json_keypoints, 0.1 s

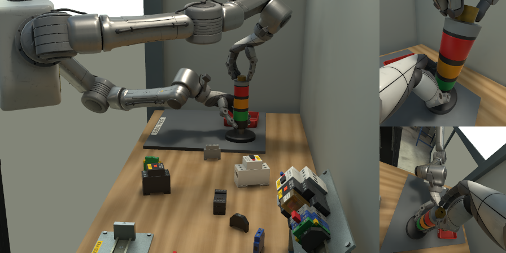R 727 -72 230, 1 1 -100, -54 84 0, 35, tips 14 25 134, 25 76 135, 7 76 136, -11 76 131. L 726 -72 65, 22 -66 -72, -94 -33 1, 40, tips 14 -24 133, 25 -79 135, 7 -81 136, -11 -73 132. Base. Camera -206 -1614 656, 41 85 -32, 90 -44 -1
{"right": {"points": [726.0, -72.7, 349.8, 741.9, -94.7, 229.7, 712.0, -48.8, 229.9], "thumb": [14.4, 25.4, 134.2], "index": [25.1, 76.4, 135.3], "middle": [6.8, 76.3, 135.7], "ring": [-11.0, 76.5, 130.9]}, "left": {"points": [699.2, 7.6, 151.1, 697.8, -81.7, 65.4, 754.4, -61.7, 64.7], "thumb": [14.2, -23.5, 133.4], "index": [25.2, -78.9, 135.1], "middle": [6.8, -80.6, 135.6], "ring": [-11.1, -73.4, 131.5]}, "base": [0.0, 0.0, 0.000]}

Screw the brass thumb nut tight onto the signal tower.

{"right": {"points": [727.4, -72.6, 349.9, 739.9, -91.4, 229.9, 715.4, -53.0, 229.9], "thumb": [15.4, 30.4, 134.2], "index": [25.1, 71.4, 135.4], "middle": [6.8, 70.3, 135.7], "ring": [-11.0, 72.5, 130.9]}, "left": {"points": [698.8, 7.1, 146.5, 705.0, -78.9, 60.1, 747.3, -63.9, 59.8], "thumb": [16.2, -61.5, 120.4], "index": [22.5, -53.0, 127.3], "middle": [6.8, -63.9, 129.8], "ring": [-11.1, -73.3, 131.5]}, "base": [0.0, 0.1, 0.000]}
